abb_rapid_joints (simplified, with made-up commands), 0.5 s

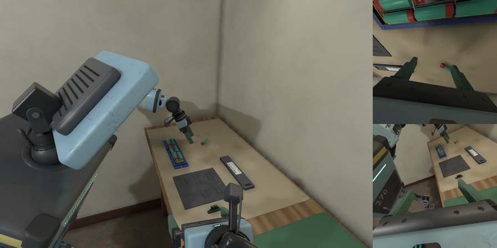R joints 97 30 -36 100 -63 88 -33, 465 -64 247, -29 82 -49, 96 27 -10, 110. L joints 69 106 -49 103 105 -50 -1, 442 586 68, 43 -8 -90, 1 100 -8, 84. Torso joints 328. Base. Camera 455 -368 623, -4 90 -44, 100 3 -2
T_ROB_R: MoveAbsJ [97.3,30.3,-36.3,100.1,-62.5,88.3,-32.6], v10, fine, tool0;
T_ROB_R: g_MoveTo 110.0;
T_ROB_L: MoveAbsJ [69.0,105.5,-49.4,103.0,105.0,-50.5,-0.7], v10, fine, tool0;
T_ROB_L: g_MoveTo 83.9;
Set_torso [328.4];
Set_base [0.0,0.0,0.0];

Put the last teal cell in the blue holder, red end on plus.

T_ROB_L: MoveAbsJ [66.2,102.9,-46.6,96.2,110.6,-50.4,35.6], v60, fine, tool0;
Set_base [0.0,-0.1,0.0];
